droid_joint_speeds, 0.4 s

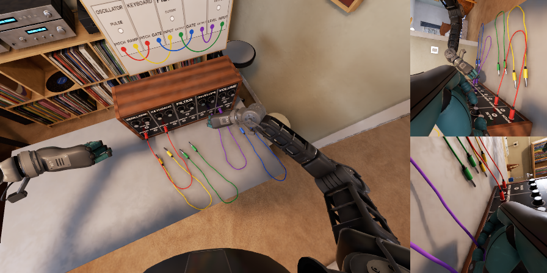R joints 34 41 -48 104 -107 50 99, 545 -79 908, 61 17 -78, -28 96 -1, 1, tips 18 34 107, 19 57 108, 6 43 73, -10 40 66. L joints 85 112 -89 136 128 -45 -107, 381 329 1078, 65 -10 -75, 14 99 -1, 14, tips 17 -27 107, 17 -67 108, 6 -43 75, -10 -40 66. Torso joints 457. Base. Head -5 68. Camera 217 -5 1516, 37 -3 -93, -8 -100 0

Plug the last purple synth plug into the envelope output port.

[0.02, -0.03, -0.01, -0.03, -0.01, 0.01, 0.00, 1.00, -0.002, 0.006, -0.002, 0.000, -0.008, -0.001, 0.000, 0.000, 0.000, 0.000, 0.000, 0.000, 0.00, 0.00, 0.00, 0.00, 0.00, 0.00, 0.00, 0.86, 0.000, 0.000, 0.000, 0.000, 0.000, 0.000, 0.000, 0.000, 0.000, 0.000, 0.000, 0.000, 0.000, 0.000, 0.000, 0.000, 0.00, 0.00]
